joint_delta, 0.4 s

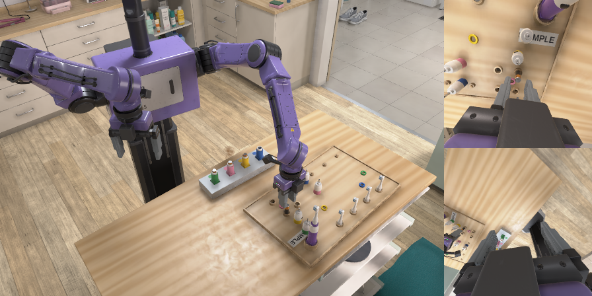R joints 152 29 46 94 109 104 -137, 475 -159 366, 0 0 -100, -57 -82 0, 94. L joints 117 17 25 69 -18 -67 46, 615 244 82, -1 0 -100, 16 -99 0, 31. Torso joints 787. Base. Camera 1244 -270 1004, -69 32 -65, 46 89 -5

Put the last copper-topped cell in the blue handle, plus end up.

L495498498496500505501500 B500500500
